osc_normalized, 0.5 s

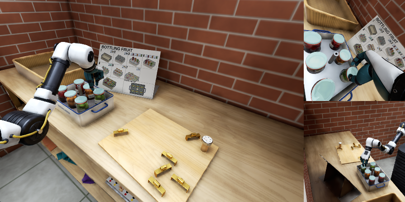R 664 -171 146, 1 0 -100, 94 35 1, 34, tips 15 23 124, 24 68 126, 6 76 125, -10 41 66, -21 40 59. Base. Camera 87 -627 525, 80 20 -56, 27 -96 4

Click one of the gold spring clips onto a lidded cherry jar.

[-0.349, -0.599, -0.013, -0.004, 0.006, 0.133, 0.51, 0.001, 0.031, -0.001, -0.006, -0.010, -0.002, 0.000, -0.038, -0.005, 0.000, -0.006, 0.003, 0.000, 0.000, 0.000, 0.000, 0.000, 0.000]
